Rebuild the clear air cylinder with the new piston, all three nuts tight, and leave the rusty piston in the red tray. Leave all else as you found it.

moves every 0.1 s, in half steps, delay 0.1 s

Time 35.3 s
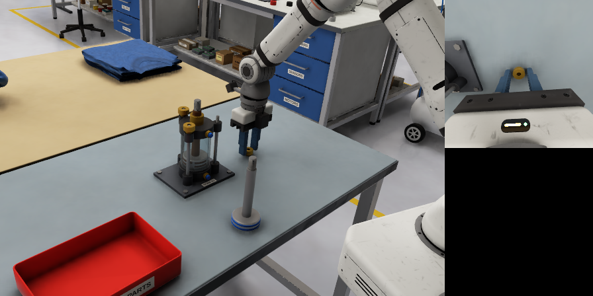C530 R528645507500600500574500568035e575523459

R492384491500548500500
R483374481500564500500
R476374473500570500500
R464380461498574499500
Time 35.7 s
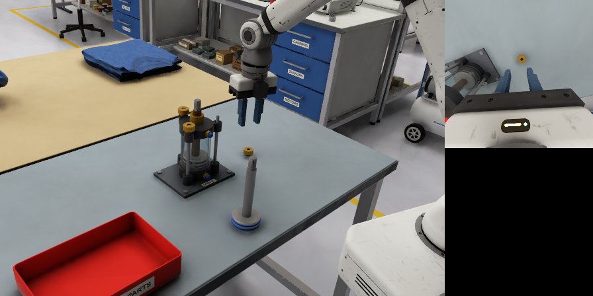C530 R525622503499600501594500534035e582513449

R453386453498574499500
R442400440500574500500
R433416427500574500500
R423436417500576500500
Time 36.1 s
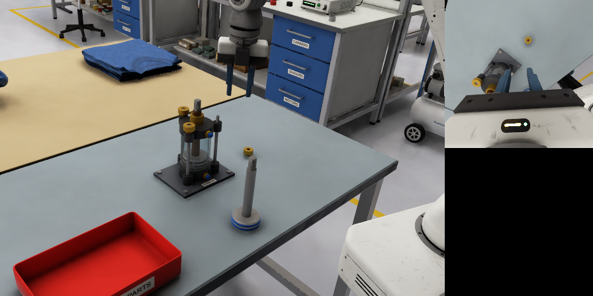C530 R513601491499600501598501482035e583509440

R416456413498576499500
R414482409498574499500
R417506411500574500500
R433534427500576500500
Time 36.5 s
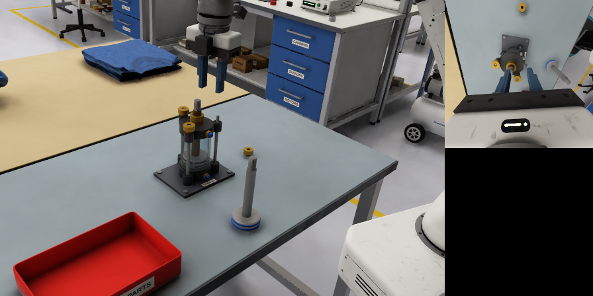C530 R496596473500600500575500434035e576511434

R454556451499576502500
R477572475499576502500
R492576491500574500500
R499562497500574500500
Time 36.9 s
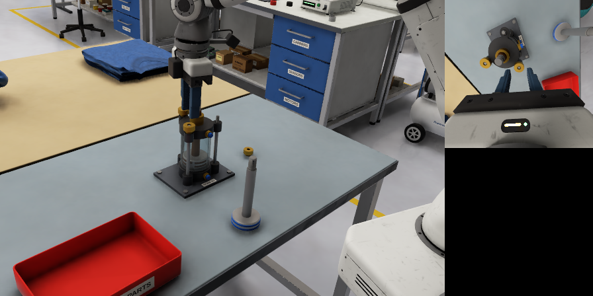C530 R489610466501600500531500405035e568515433

R500540500502572501500
R502522501502564501500
R500512500502548501465
R500506500500528500500
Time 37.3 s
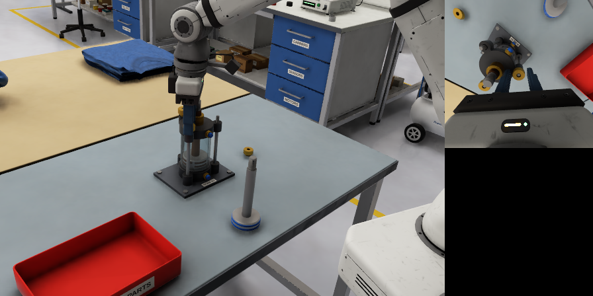C530 R489616466500600500486500401035e567516434

hold
hold
hold
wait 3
R500498500499450502500
